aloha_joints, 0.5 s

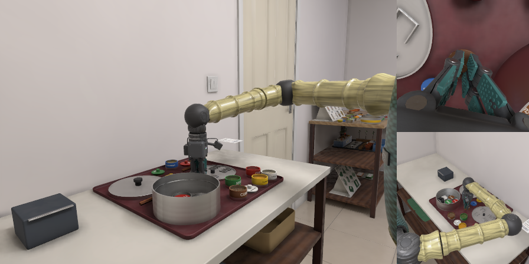R joints 92 42 82 106 89 83 -129, 720 -133 31, 0 0 -100, -23 97 0, 9. Torso joints 586. Base. Camera 325 672 361, 43 -89 -17, -90 -43 -4
[1.607, 0.736, 1.424, 1.858, 1.559, 1.450, -2.249, 0.08, 0.586, 0.000, 0.000, 0.000]

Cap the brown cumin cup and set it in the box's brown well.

[1.645, 0.753, 1.432, 1.936, 1.587, 1.473, -2.192, 0.00, 0.586, 0.000, 0.000, 0.000]
